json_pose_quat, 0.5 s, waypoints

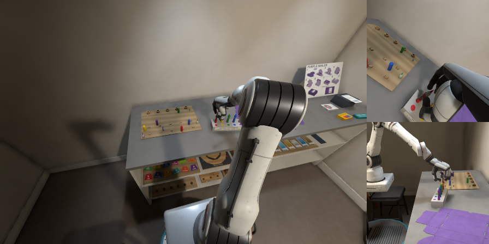R 646 -262 911, 5 0 -100, 100 1 5, 13, tips 25 42 154, 25 90 156, 9 62 100, -14 57 90, -31 56 80. Base. Camera 22 135 1519, 70 -17 -69, -24 -97 0
{"arm": {"position": [0.646, -0.262, 0.911], "rotation": [0.020, 0.705, 0.709, 0.018], "gripper": 0.013, "thumb": [0.025, 0.042, 0.154], "index": [0.025, 0.090, 0.156], "middle": [0.009, 0.062, 0.100], "ring": [-0.014, 0.057, 0.090], "little": [-0.031, 0.056, 0.080]}, "base": [0.000, 0.000, 0.000]}

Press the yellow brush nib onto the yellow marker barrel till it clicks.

{"arm": {"position": [0.681, -0.241, 0.946], "rotation": [0.023, 0.713, 0.701, 0.022], "gripper": 0.018, "thumb": [0.024, 0.039, 0.154], "index": [0.024, 0.094, 0.156], "middle": [0.009, 0.062, 0.105], "ring": [-0.014, 0.058, 0.094], "little": [-0.031, 0.056, 0.084]}}
